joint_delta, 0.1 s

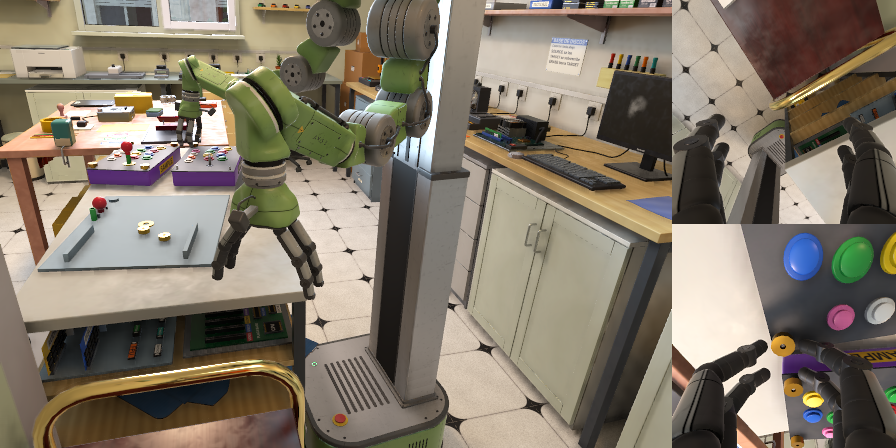R joints 52 37 17 51 142 121 22, 461 -654 73, 12 -6 -99, 41 91 0, 34, tips 19 -25 147, 18 24 146, -18 24 147, -18 -24 147. L joints 38 -12 82 45 115 154 -142, 417 461 139, 0 0 -100, 79 -62 0, 126, tips 18 74 147, 18 -74 147, -18 -74 147, -18 74 147. Torso joints 747. Base. Camera 536 1050 494, -33 -85 -41, -94 34 3

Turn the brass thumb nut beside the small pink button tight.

R507505521458520517199501t500499500i500500500m500500500r500500500 B500500500
